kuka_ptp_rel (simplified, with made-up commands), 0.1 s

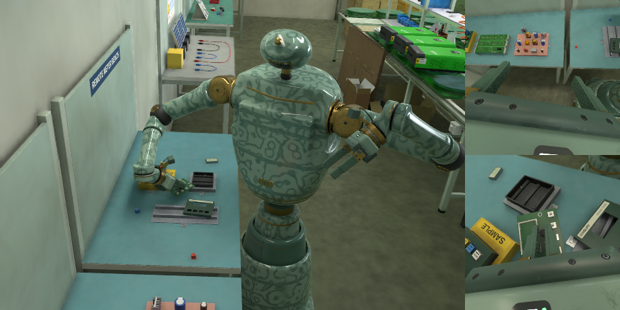R joints 20 62 -42 101 148 -142 101, 203 -352 810, -78 21 -59, 26 96 -1, 10. L joints 20 84 22 127 -94 87 -53, 408 303 1201, 51 -53 -67, -85 -44 -30, 110. Torso joints 322. Base. Camera 1434 589 1774, -77 -44 -47, -52 85 5

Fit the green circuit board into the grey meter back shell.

R: PTP_REL {A1 1.43, A2 -0.12, A3 -2.13, A4 1.67, A5 -0.72, A6 -1.53, A7 0.24}
R: GRIP(7.6)
L: PTP_REL {A1 0.03, A2 0.05, A3 -0.01, A4 -0.01, A5 0.05, A6 -0.02, A7 0.01}
